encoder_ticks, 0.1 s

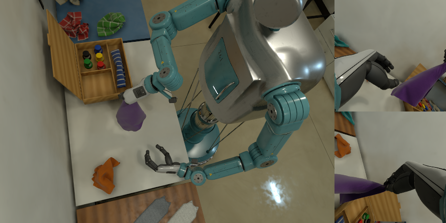R joints 64 1 -72 95 10 -106 37, 489 9 423, 25 -46 -85, 93 37 7, 0, tips 13 41 125, 22 48 125, 3 48 125. L joints -11 19 -1 83 -52 37 151, 416 206 247, 34 -94 -8, -94 -34 0, 34, tips 15 -22 124, 21 -71 125, 4 -71 125. Torso joints 507. Base. Camera 531 404 1275, -20 -33 -92, -96 23 12
2775,2056,1229,3126,2160,841,2473,0,13,41,125,22,48,125,3,48,125,1926,2262,2041,2996,1462,2470,3767,34,15,-22,124,21,-71,125,4,-71,125,507,0,0,2048

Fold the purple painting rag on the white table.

2768,2111,1252,3186,2221,904,2406,0,17,63,116,19,35,119,5,42,122,1937,2266,2036,2981,1463,2483,3766,34,15,-22,124,21,-71,126,4,-72,126,507,0,0,2048
